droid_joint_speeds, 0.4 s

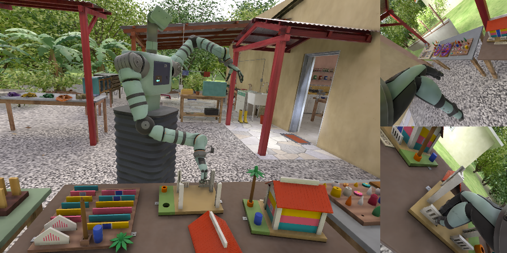R joints 20 10 -35 70 10 -101 133, 438 -203 756, 4 -3 -100, 49 -87 5, 2, tips 12 31 104, 17 45 105, 3 46 105. L joints -12 135 11 114 117 -42 49, 434 355 1231, 0 0 -100, -100 0 0, 81, tips 13 10 103, 18 -89 104, 3 -90 105. Torso joints 367. Base. Camera 679 -1042 1280, -35 90 -27, 92 38 6

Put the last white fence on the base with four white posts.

[-0.05, 0.00, 0.06, 0.16, 0.02, -0.13, -0.04, 1.00, 0.000, 0.000, 0.000, 0.000, 0.000, 0.000, 0.000, 0.000, 0.000, 0.01, 0.00, -0.01, 0.01, 0.00, 0.00, 0.01, 0.00, 0.000, 0.000, 0.000, 0.000, 0.000, 0.000, 0.000, 0.000, 0.000, 0.000, 0.000, 0.000, 0.000]
